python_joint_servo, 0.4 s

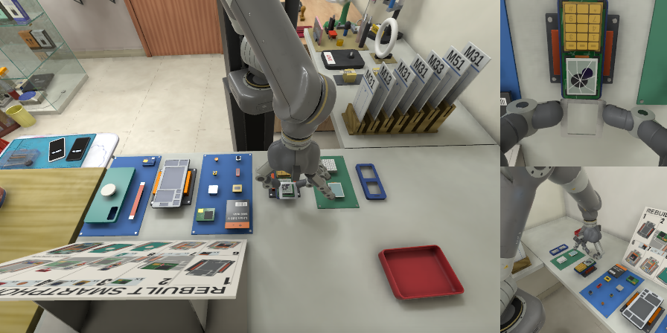R joints 67 27 65 116 -47 64 -73, 507 -97 74, 1 1 -100, 35 94 1, 38, tips 0 -33 159, 30 107 171, 0 29 160, -30 107 171. Torso joints 735. Base. Camera 777 -278 586, -57 17 -80, 33 94 -4
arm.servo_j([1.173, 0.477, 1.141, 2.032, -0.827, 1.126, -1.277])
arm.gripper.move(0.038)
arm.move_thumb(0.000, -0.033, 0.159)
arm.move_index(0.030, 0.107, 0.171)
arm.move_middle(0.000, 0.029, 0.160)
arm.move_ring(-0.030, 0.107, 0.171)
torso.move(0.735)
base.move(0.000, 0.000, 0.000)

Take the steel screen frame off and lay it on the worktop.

arm.servo_j([1.003, 0.653, 0.988, 1.874, -0.934, 1.131, -1.154])
arm.gripper.move(0.024)
arm.move_thumb(0.000, -0.029, 0.157)
arm.move_index(0.030, 0.113, 0.167)
arm.move_middle(0.000, 0.025, 0.158)
arm.move_ring(-0.030, 0.113, 0.167)
